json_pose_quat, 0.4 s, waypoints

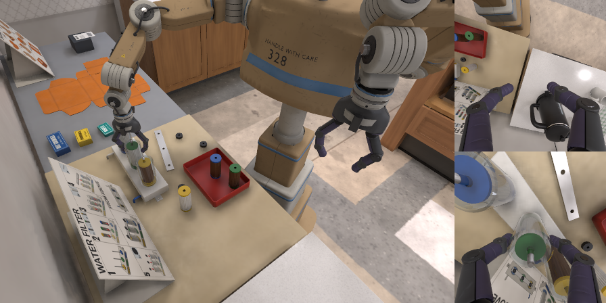R 447 -423 124, 0 0 -100, -51 86 0, 53, tips 0 -34 146, 0 35 146. L 405 237 463, 0 0 -100, -1 100 0, 54, tips 0 35 146, 0 -35 147. Base. Camera 871 255 888, -58 -37 -72, -56 82 4
{"right": {"position": [0.447, -0.423, 0.124], "rotation": [0.001, -0.266, 0.964, 0.000], "gripper": 0.053, "thumb": [0.000, -0.034, 0.146], "index": [0.000, 0.035, 0.146]}, "left": {"position": [0.405, 0.237, 0.463], "rotation": [0.002, 0.003, -1.000, -0.001], "gripper": 0.054, "thumb": [0.000, 0.035, 0.146], "index": [0.000, -0.035, 0.147]}, "base": [0.000, 0.000, 0.000]}

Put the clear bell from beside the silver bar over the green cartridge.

{"right": {"position": [0.448, -0.423, 0.123], "rotation": [0.001, -0.270, 0.963, 0.000], "gripper": 0.071, "thumb": [0.000, -0.046, 0.146], "index": [0.000, 0.046, 0.146]}}
